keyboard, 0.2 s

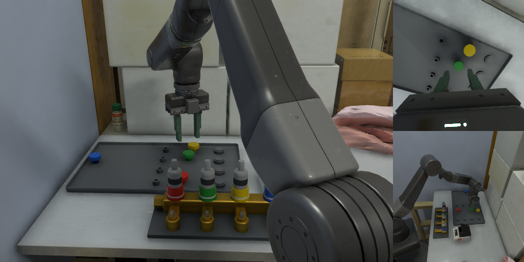R -29 395 902, 0 100 0, 92 0 40, 44. Base. Camera 1228, 0 39 92, 100 1 0

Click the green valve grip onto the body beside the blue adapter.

> f16
